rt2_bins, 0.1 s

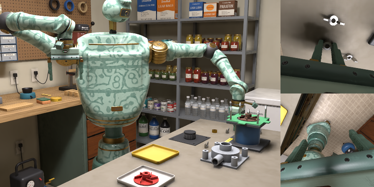R 362 -242 332, 0 0 -100, 0 -100 0, 110. L 233 630 15, 0 -1 -100, 67 -75 0, 23. Base. Camera 1692 -227 493, -96 22 -18, 22 98 0

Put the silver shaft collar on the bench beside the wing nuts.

0 128 128 128 128 128 128 0 128 128 128 128 128 128 172 128 128 128
